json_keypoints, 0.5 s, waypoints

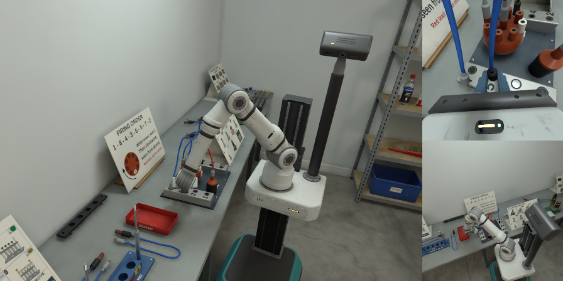R 267 -390 873, -64 -37 -67, -50 87 0, 20. Base. Camera 1301 167 1716, -82 -35 -45, -41 91 6
{"arm": {"points": [343.5, -345.4, 953.9, 276.9, -407.5, 873.2, 256.7, -372.6, 873.1]}, "base": [0.0, 0.0, 0.000]}

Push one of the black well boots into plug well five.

{"arm": {"points": [342.7, -345.8, 955.5, 280.5, -414.1, 874.1, 252.8, -366.3, 873.9]}}
